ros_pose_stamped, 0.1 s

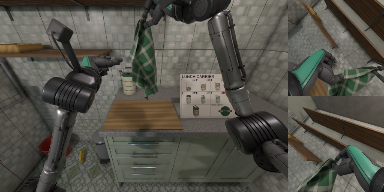R 581 -5 1446, 69 48 -54, 45 30 84, 0, tips 16 41 123, 16 55 124, 7 45 63, -10 43 56, -22 42 51. L 502 110 1332, 83 -56 3, -56 -83 -3, 26, tips 15 -18 124, 15 -75 125, 6 -43 74, -10 -40 66, -22 -39 60. Base. Head 0 27. Camera 115 0 1404, 87 0 -50, 0 -100 0
right_pose: {position: {x: 0.5807, y: -0.0054, z: 1.4464}, orientation: {x: 0.409, y: 0.776, z: 0.426, w: 0.223}}
right_gripper: {position: 0.0000}
right_thumb: {thumb_x: 0.0160, thumb_y: 0.0406, thumb_z: 0.1226}
right_index: {index_x: 0.0164, index_y: 0.0549, index_z: 0.1240}
right_middle: {middle_x: 0.0067, middle_y: 0.0448, middle_z: 0.0626}
right_ring: {ring_x: -0.0100, ring_y: 0.0426, ring_z: 0.0560}
right_little: {little_x: -0.0218, little_y: 0.0418, little_z: 0.0507}
left_pose: {position: {x: 0.5022, y: 0.1105, z: 1.3325}, orientation: {x: 0.661, y: -0.216, z: 0.690, w: 0.201}}
left_gripper: {position: 0.0262}
left_thumb: {thumb_x: 0.0149, thumb_y: -0.0180, thumb_z: 0.1241}
left_index: {index_x: 0.0153, index_y: -0.0752, index_z: 0.1254}
left_middle: {middle_x: 0.0065, middle_y: -0.0432, middle_z: 0.0741}
left_ring: {ring_x: -0.0100, ring_y: -0.0401, ring_z: 0.0661}
left_little: {little_x: -0.0217, little_y: -0.0392, little_z: 0.0599}
base: {forward: 0.0000, left: 0.0000, turn_left: 0.000}
head: {pan: 0.001, tilt: 0.470}

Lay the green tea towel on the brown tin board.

right_pose: {position: {x: 0.5866, y: 0.0077, z: 1.4481}, orientation: {x: 0.438, y: 0.758, z: 0.418, w: 0.243}}
right_thumb: {thumb_x: 0.0170, thumb_y: 0.0535, thumb_z: 0.1175}
right_index: {index_x: 0.0184, index_y: 0.0419, index_z: 0.1188}
right_middle: {middle_x: 0.0066, middle_y: 0.0447, middle_z: 0.0628}
right_ring: {ring_x: -0.0102, ring_y: 0.0428, ring_z: 0.0558}
right_little: {little_x: -0.0214, little_y: 0.0418, little_z: 0.0506}
left_pose: {position: {x: 0.5091, y: 0.1105, z: 1.3319}, orientation: {x: 0.653, y: -0.184, z: 0.711, w: 0.185}}
left_gripper: {position: 0.0225}
left_thumb: {thumb_x: 0.0149, thumb_y: -0.0220, thumb_z: 0.1241}
left_index: {index_x: 0.0153, index_y: -0.0702, index_z: 0.1254}
left_middle: {middle_x: 0.0065, middle_y: -0.0432, middle_z: 0.0731}
left_ring: {ring_x: -0.0100, ring_y: -0.0402, ring_z: 0.0655}
left_little: {little_x: -0.0207, little_y: -0.0392, little_z: 0.0589}
head: {pan: -0.001, tilt: 0.472}
